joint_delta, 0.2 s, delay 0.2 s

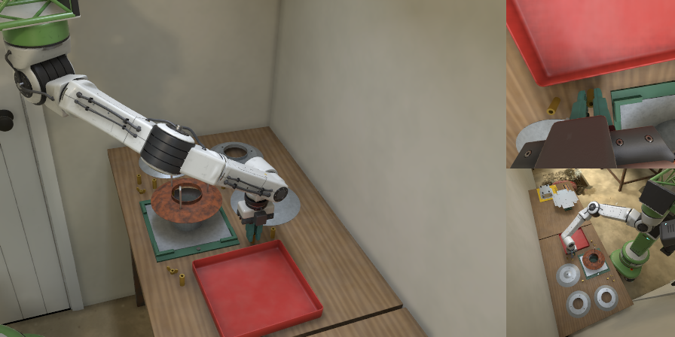R joints 75 83 -124 69 -84 56 -77, 731 -340 32, -1 0 -100, -95 31 1, 13. Torso joints 557. Base. Camera 5 -1141 1044, 54 61 -58, 78 -63 6

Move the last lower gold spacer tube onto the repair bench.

R497490495492492490502514
